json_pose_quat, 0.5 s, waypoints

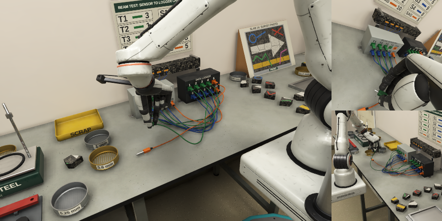R 454 359 117, 2 3 -100, 75 -66 0, 9, tips 21 51 177, 33 81 178, 9 81 178, -14 61 79, -31 60 72. Base. Camera -204 583 539, 80 -35 -49, -44 -89 -9
{"arm": {"position": [0.454, 0.359, 0.117], "rotation": [0.009, -0.910, -0.414, -0.017], "gripper": 0.009, "thumb": [0.021, 0.051, 0.177], "index": [0.033, 0.081, 0.178], "middle": [0.009, 0.081, 0.178], "ring": [-0.014, 0.061, 0.079], "little": [-0.031, 0.060, 0.072]}, "base": [0.000, 0.000, 0.000]}

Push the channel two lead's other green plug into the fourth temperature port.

{"arm": {"position": [0.560, 0.264, 0.118], "rotation": [0.003, -0.991, -0.133, -0.022], "gripper": 0.000, "thumb": [0.024, 0.081, 0.165], "index": [0.031, 0.067, 0.173], "middle": [0.008, 0.068, 0.171], "ring": [-0.015, 0.061, 0.079], "little": [-0.030, 0.059, 0.072]}}
